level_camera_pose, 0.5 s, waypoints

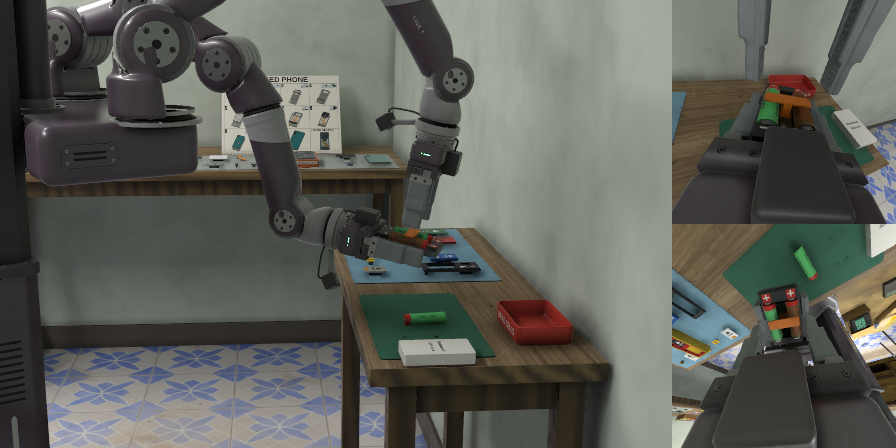R 131 306 1395, -19 98 5, -30 -1 -95, 60. L 136 366 1393, 93 19 -30, -30 -1 -95, 61. Base. Camera 467, 0 22 97, 100 0 0
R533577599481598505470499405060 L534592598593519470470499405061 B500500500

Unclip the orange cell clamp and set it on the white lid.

R531582599482598506470500405060 L534592598594519470470499405051
